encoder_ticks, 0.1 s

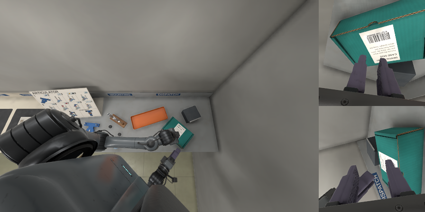R joints -26 17 -66 98 67 2 -80, 250 -72 169, 94 0 -34, -34 0 -94, 47. L joints -10 12 -49 110 25 -69 -5, 332 -4 164, 37 -21 -90, 50 87 0, 22. Torso joints 666. Base. Camera 201 37 952, 26 23 -94, 67 -74 0
1758,2247,1296,3163,2815,2071,1141,47,1932,2180,1490,3303,2334,1261,1988,22,666,0,0,2048

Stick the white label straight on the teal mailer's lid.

1758,2247,1297,3163,2815,2071,1141,47,1975,2230,1403,3364,2425,1206,1994,47,666,0,0,2048
